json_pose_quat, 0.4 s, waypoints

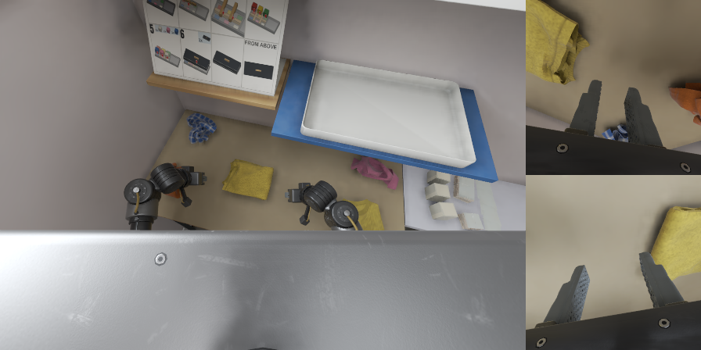R 393 -127 861, 36 21 -91, -9 98 19, 55. L 457 256 875, 41 -17 -89, 7 99 -16, 26. Base. Head 0 64. Camera 112 0 1617, 44 0 -90, 0 -100 0
{"right": {"position": [0.393, -0.127, 0.861], "rotation": [0.188, -0.025, 0.976, 0.105], "gripper": 0.055}, "left": {"position": [0.457, 0.256, 0.875], "rotation": [0.214, 0.019, 0.973, -0.084], "gripper": 0.026}, "base": [0.000, 0.000, 0.000], "head": [0.001, 1.116]}

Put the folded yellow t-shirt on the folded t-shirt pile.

{"right": {"position": [0.417, -0.098, 0.852], "rotation": [0.159, 0.012, 0.982, 0.103], "gripper": 0.048}, "head": [0.001, 1.115]}
